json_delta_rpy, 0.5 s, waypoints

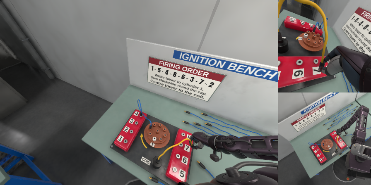R 259 -342 964, -8 17 -98, 98 21 -4, 4, tips 13 27 104, 13 49 106, 6 37 53, -9 35 47, -18 35 43. Base. Camera 128 -21 1568, 68 -15 -71, -22 -98 0

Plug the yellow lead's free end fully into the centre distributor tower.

{"arm": {"position": {"x": 111.1, "y": 114.3, "z": 27.8}, "rotation": {"roll": 19.0, "pitch": 2.5, "yaw": 30.0}, "grip": 0.00, "thumb": {"thumb_x": 4.1, "thumb_y": 25.2, "thumb_z": -10.2}, "index": {"index_x": 4.8, "index_y": -25.6, "index_z": -12.4}, "middle": {"middle_x": 0.0, "middle_y": 0.0, "middle_z": -0.1}, "ring": {"ring_x": -0.3, "ring_y": -0.7, "ring_z": 0.6}, "little": {"little_x": 0.3, "little_y": 0.1, "little_z": 0.1}}, "base": {"forward": -0.2, "left": -0.1, "turn_left": 0.0}}
